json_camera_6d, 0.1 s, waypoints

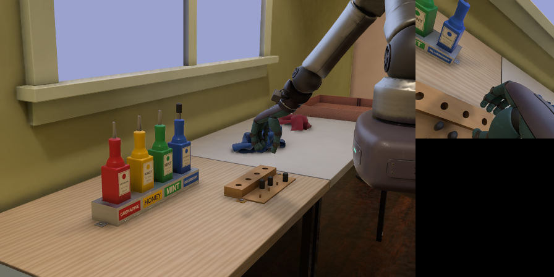R 168 25 1370, -1 97 23, -75 -16 64, 38, tips 15 20 124, 21 73 125, 4 73 125, -13 74 122, -27 76 110. Base. Camera 458, 1 -97 -24
{"arm": {"position": [0.168, 0.025, 1.370], "rotation": [-0.659, 0.171, -0.733, -0.752, -0.161, 0.639], "gripper": 0.038, "thumb": [0.015, 0.020, 0.124], "index": [0.021, 0.073, 0.125], "middle": [0.004, 0.073, 0.125], "ring": [-0.013, 0.074, 0.122], "little": [-0.027, 0.076, 0.110]}, "base": [0.000, 0.000, 0.000]}

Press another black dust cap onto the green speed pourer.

{"arm": {"position": [0.226, 0.070, 1.387], "rotation": [-0.548, 0.193, -0.814, -0.837, -0.137, 0.530], "gripper": 0.039, "thumb": [0.015, 0.019, 0.124], "index": [0.022, 0.074, 0.125], "middle": [0.004, 0.073, 0.125], "ring": [-0.013, 0.074, 0.122], "little": [-0.027, 0.076, 0.110]}, "base": [-0.001, -0.001, 0.000]}
